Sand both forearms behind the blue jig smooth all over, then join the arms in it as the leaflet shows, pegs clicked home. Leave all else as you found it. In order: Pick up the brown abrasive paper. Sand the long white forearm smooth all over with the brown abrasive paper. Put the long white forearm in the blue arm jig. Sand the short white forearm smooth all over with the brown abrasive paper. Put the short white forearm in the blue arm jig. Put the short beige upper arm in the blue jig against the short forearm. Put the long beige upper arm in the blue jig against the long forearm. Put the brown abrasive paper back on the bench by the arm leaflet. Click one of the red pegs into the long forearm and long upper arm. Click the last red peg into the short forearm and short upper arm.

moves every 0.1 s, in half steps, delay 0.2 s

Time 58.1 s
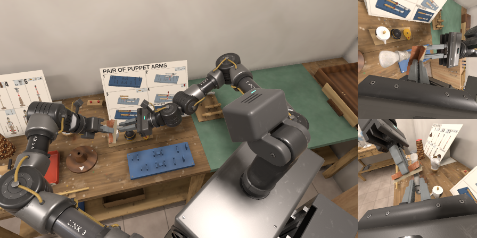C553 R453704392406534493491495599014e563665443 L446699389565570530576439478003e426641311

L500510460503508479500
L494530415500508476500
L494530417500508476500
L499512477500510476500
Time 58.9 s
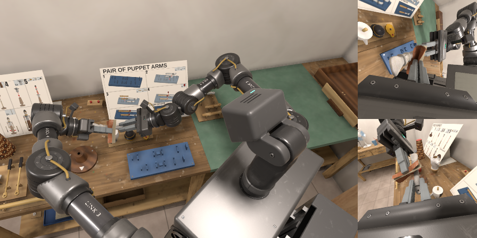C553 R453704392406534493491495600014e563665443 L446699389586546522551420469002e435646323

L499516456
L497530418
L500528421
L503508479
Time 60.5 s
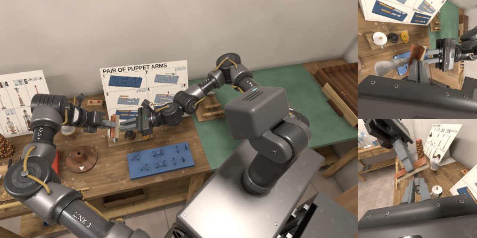C553 R453704392406533493491496599014e564665443 L448698390562572531578442478003e423643307

hold
L505490496
R498498501 L503478492501500502500
R494488500490502501500 L494466487511506504500
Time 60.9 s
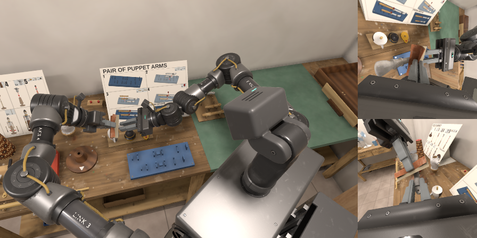C553 R453704392406533493491495599014e564665443 L448698389562572531578442478003e423642306

R487474498480504502500 L481460485524512506500
R482464497471506504500 L473458484535518507500
R477458498466506506500 L468460485542522508500
R477454498460508506500 L465462488546526507500
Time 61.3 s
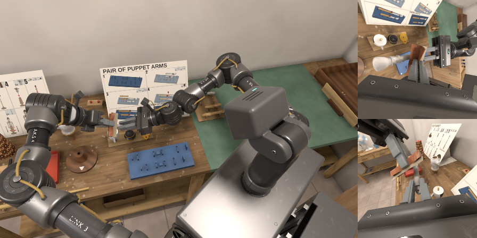C553 R452701392406532491492504600014e563664443 L446691387562570535579447469003e419640299

R475450498456508507500 L462458490551528506500
R475446498453508507500 L461456492555532502500
R473444497453506510500 L461456492557534501500
R479434494455502515500 L470448489561532505500
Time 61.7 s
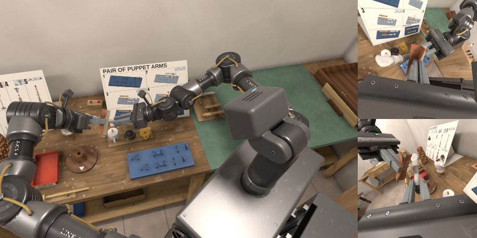C553 R447692392404525488497531595014e562664442 L440683385566560545573465441003e416640291

R489424491460496524500e507518499 L481436487566528511500
R504408489466488537500e518532500 L498420480571526523500
R514398483471482546500e519542497 L511410477573526532500
R520398483475482551500e516548494 L517406480571530536500
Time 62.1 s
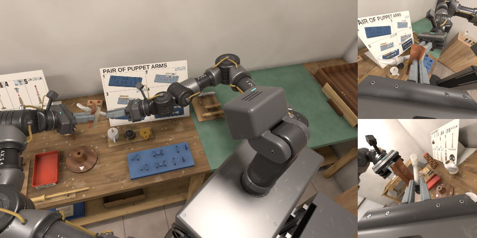C553 R443679391402510483491557582014e563667442 L434673383573544552558499419003e413640283

R521402487478482551500 L517410486566534536500
R519410491480484547500 L515418492556538533500
R516420491482486543500 L513428497546538531500
R515430490483488536500 L513436499538536528500
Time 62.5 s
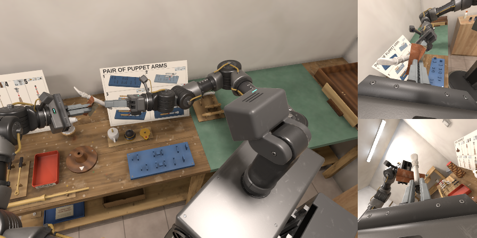C553 R447659387407475472462562569014e564675440 L437655379575536555534550420003e413633277

R513442491487490530500 L514446501530532522500
R509464495492494521500 L522466513516520512500
L529484527507510505500
R500498500 L522498526
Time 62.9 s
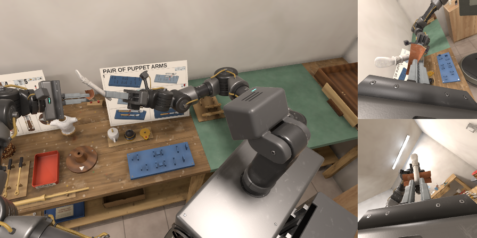C553 R449646386418452469444558559014e561681437 L440643379581538546506572431003e416623283

L512502514
hold
hold
R500500497
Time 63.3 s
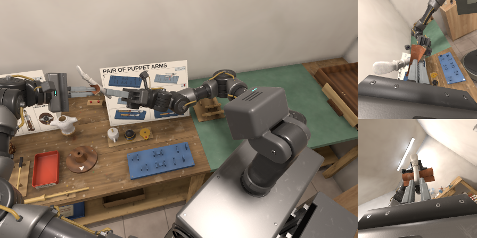C553 R450645386419450469442557558014e561681437 L443642383581538544504573431003e417623286

hold
hold
hold
L495504504
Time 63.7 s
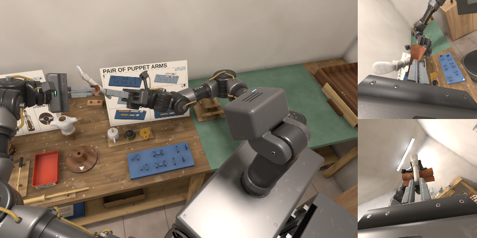C553 R450646386419450469442557558014e561682437 L443642383581538544504573431003e417623286

L494506508
L504498499
L519484486
L509492492
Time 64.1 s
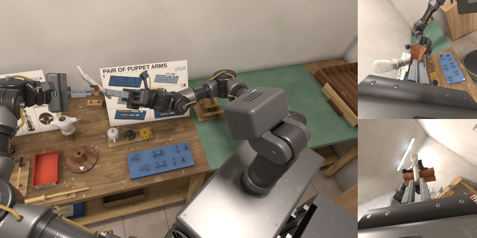C553 R450646386419450469442557558014e561682437 L442643383581538544504573431003e418623287

L485512513
L489510512
L515490492
L513490491
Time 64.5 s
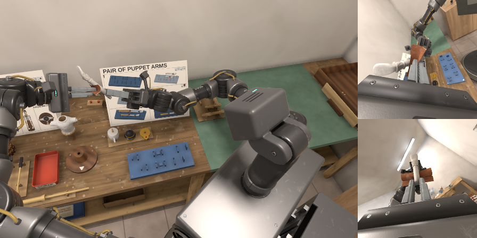C553 R450645385419450469442557558014e561682437 L442643383581538544504573431002e418623287

L489510509
L491508508
L515490492
L512492495
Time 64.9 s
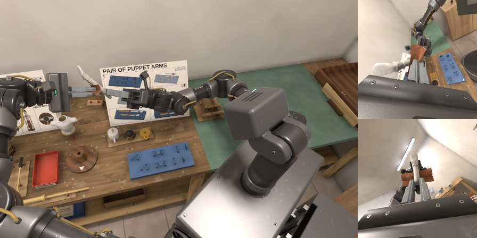C553 R450645385419450469442557558014e561682437 L442643383581538544504573431002e418623287

L488512511
L491508508
L513488491
R498500501500498500500 L513490494
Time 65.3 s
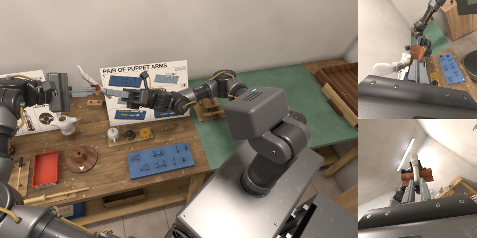C553 R450645385419450469442557558014e561682437 L442643383581538544504573431002e418623287

L489512512
L492510509
L513490491
L512490492
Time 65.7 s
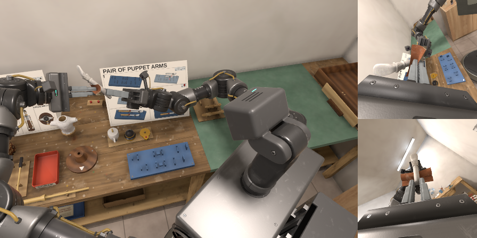C553 R450645385419450469442557558014e561682437 L443643383581538544504573431002e418623288

R500498494 L488512511
L491510511
L515490492
L512490492
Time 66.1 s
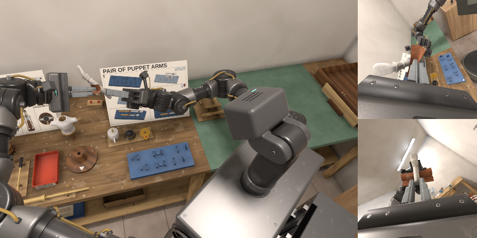C553 R450645385419450469442557558014e561682437 L443643383581538544504573431002e418623288

L489510509
L491510508
L513490491
L512492495
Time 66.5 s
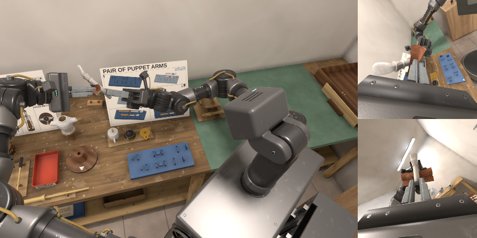C553 R450645385419450469442557558014e561682437 L443643383581538544504573431002e418623288

L489510512
L491510508
L513490491
L510492494
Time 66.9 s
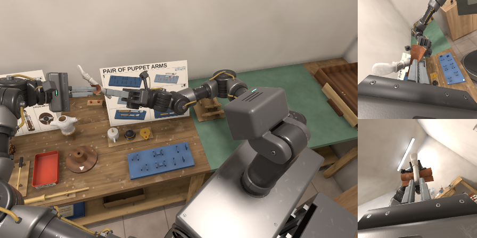C553 R450645385419450469442558558014e561682437 L443642383581538544504573431002e418623288

L488512511
L492510509
L515488492
L510490494
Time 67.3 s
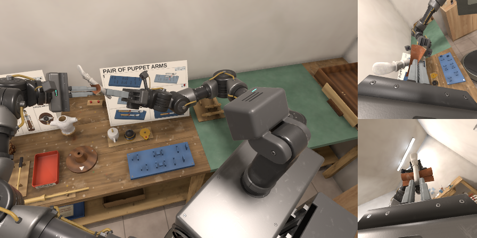C553 R450645385419450469442557558014e561682437 L443643383581538544504573431002e418623288

L488512511
L491510508
L513490491
L512490492
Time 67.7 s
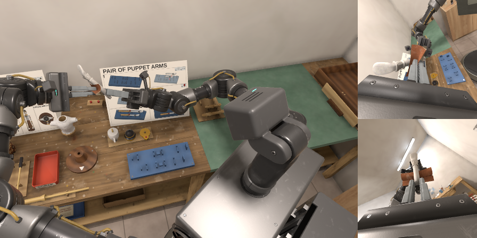C553 R450645385419450469442557558014e561682437 L443643383581538544504573431002e418623288

L489510512
L492510509
L513490491
L510492494
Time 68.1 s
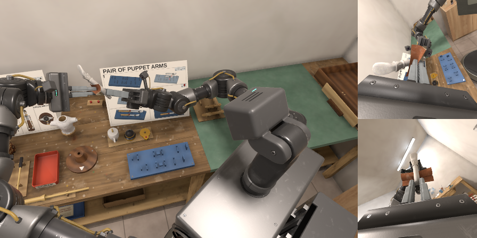C553 R450645385419450469442557558014e561682437 L443642383581538544504573431002e418623288

L488510511
L492510509
L515488492
L510492494
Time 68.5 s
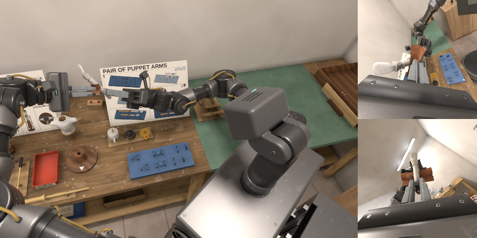C553 R450645385419450469442557558014e561682437 L443642383581538544504573431002e418623288

L488512511
L485518516
L501502504
L512492495
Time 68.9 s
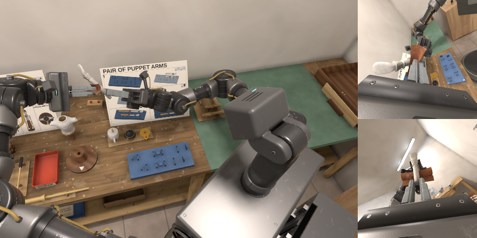C553 R450645385419450469442557558014e561682437 L443643384581538544504573431002e418623289

hold
hold
L502498499
hold
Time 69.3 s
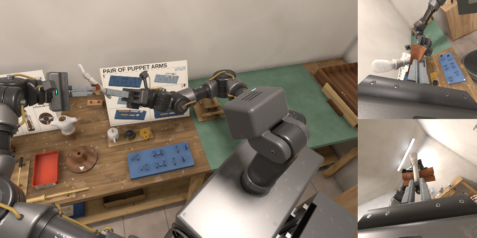C553 R450645386420449469442557558014e561682437 L444642383581538544504573431002e418623287

hold
hold
hold
L496504490
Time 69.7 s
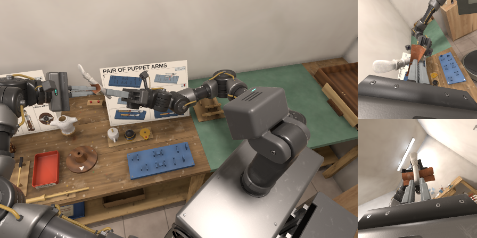C553 R450646386420449469442557558014e561682437 L443642383581538545504573431003e418623287

L488506484
L480498486
L476484494
L477474501498502501500
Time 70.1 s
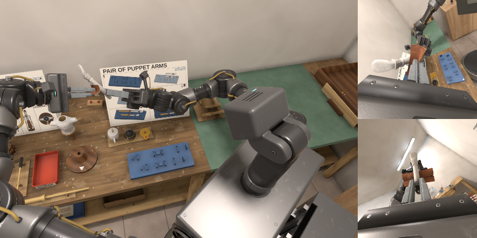C553 R450645386419450469442557558014e561681437 L442642381581538544504573431003e417623285

L483474505497502503500
L498484513
L512494516
L513502512
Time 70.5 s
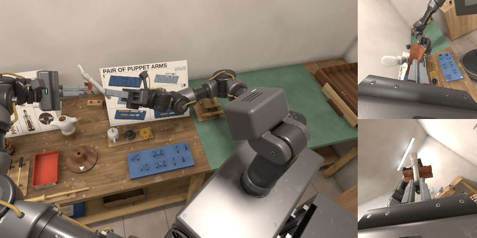C553 R450645386419450469442557558014e561681437 L438638381581539543503572431003e420618289

L508502506
hold
hold
hold
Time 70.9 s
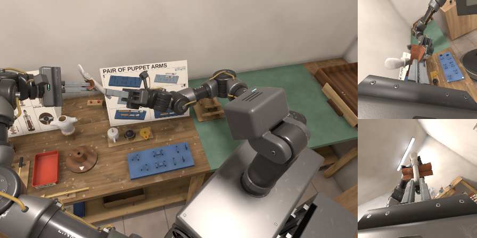C553 R450645386419450469442557558014e561681437 L440638384581539543502572430003e420618290

hold
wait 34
L497504503
L494508508
L504498499
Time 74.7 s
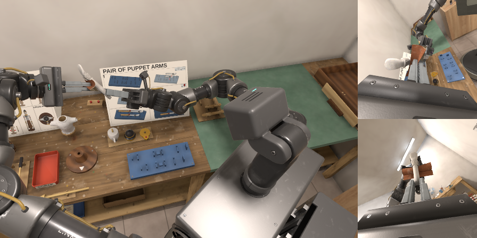C553 R450645386419450469442557558014e561681437 L440638384581539543502572430003e420618290

L519482486
L509490492
L485514513
L489512512
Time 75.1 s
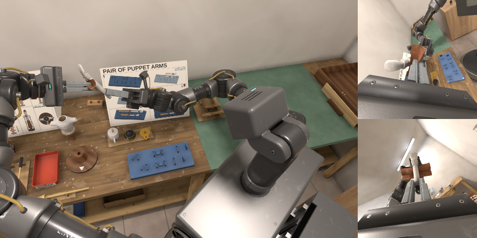C553 R450645386419449469442557558014e561682437 L441637383581539543502572430003e420618289

L512490492
L512488492
L489510509
R502498496502500499500 L491508508
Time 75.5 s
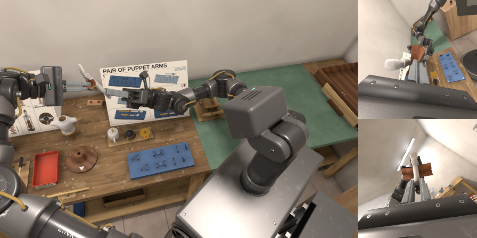C553 R450646386419449469442557558014e561681437 L441637383581539543503572430003e420618289

L513490491
L510490494
L488510511
L491510508
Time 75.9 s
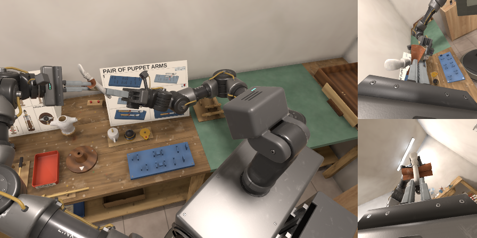C553 R450646386419450469442557558014e561681437 L441637383581539543502572430003e420618289

L513490491
L512492492
L488510511
L492510509
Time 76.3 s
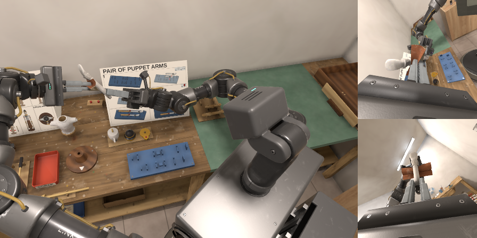C553 R450646386419450469442557558014e561681437 L441637383581539543503572430003e420618289

R498500501 L515488492
L512490492
L489510509
L491510508
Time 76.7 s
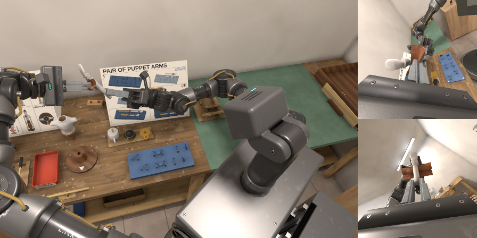C553 R450646386419450469442557558014e561681437 L441637383581539543503572430003e420618289

L515490492
L512490492
L489512509
L491510508
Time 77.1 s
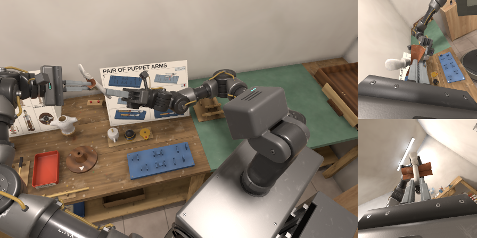C553 R450646386419450469442557558014e561681437 L441637383581539543503572430003e420618289

L515490492
L510490494
L488510511
L491510508
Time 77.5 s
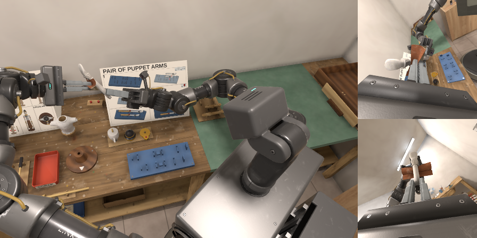C553 R450646386419450469442557558014e561681437 L441637384581539543503572430003e420618289

L516490491
L512492492
L488510511
L489510509
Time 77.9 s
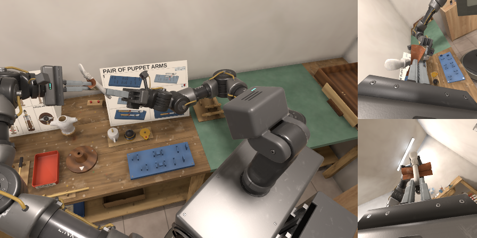C553 R450646386419450469442557558014e561681437 L441637383581539543503572430003e420618289

L515488492
L512490492
L489512509
L491512508
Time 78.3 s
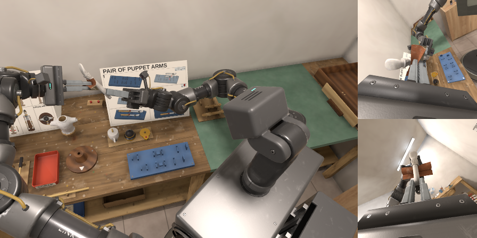C553 R450646386419450469442557558014e561681437 L441637384581539543503572430003e420618289

L515490492
L510488494
L489510509
L491510508
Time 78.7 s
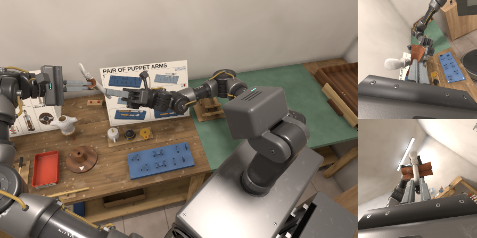C553 R450646386419450469442557558014e561681437 L441637384581539543503572430003e420618290

L513490491
L510490494
L489510509
L492510509
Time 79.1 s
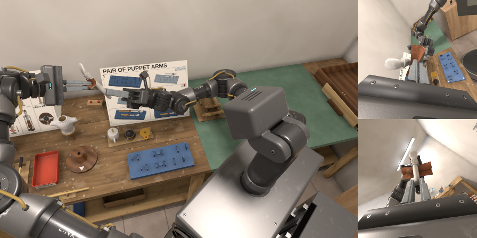C553 R450646386419450469442557558014e561681437 L441637384581539543503572430003e420618290

L515490492
L510490494
L488512511
L483516514
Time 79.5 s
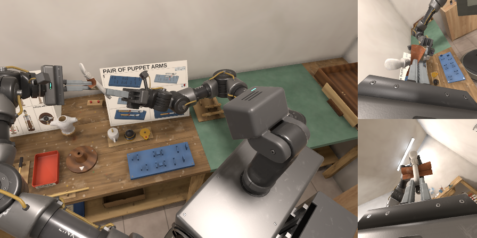C553 R450646386419450469442557558014e561681437 L441637384581539543503572430003e420618290

L501502504
L512490495
L509492492
hold
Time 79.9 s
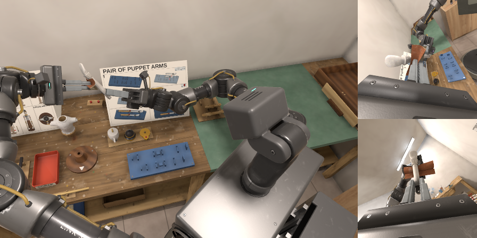C553 R450646386419450469442557558014e561681437 L440638385581539543502572430003e421618292

hold
hold
hold
hold
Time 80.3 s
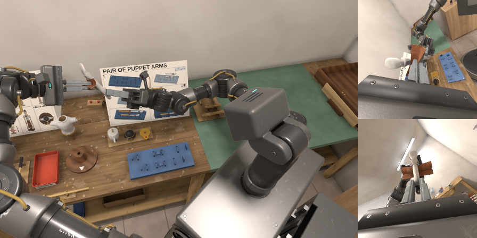C553 R450645386419450469442557558014e561681437 L441638385581539543503572430003e421618291

hold
hold
L494504490
L486504483
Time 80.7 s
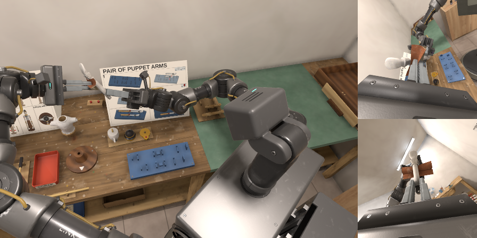C553 R450645386419450469442557558014e561681437 L441638384581539543502572430003e421618291

L470486487498502501500
L462460499497504503500
L458444510497504505500
L466446516497504505500
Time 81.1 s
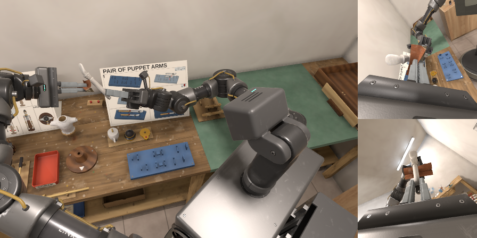C553 R449645385419450469442557558014e561681437 L435635382581540542501571430003e423615293

L490462525
L514482528
L520498523
L511500509
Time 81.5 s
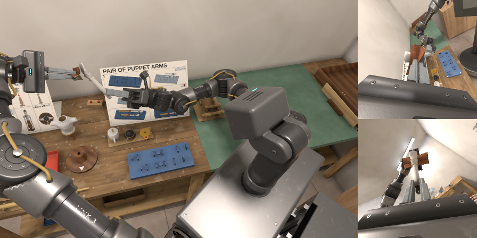C553 R450645386419450469442557558014e561681437 L433627387581543540498570429003e430610303

hold
hold
L500500500
hold
hold
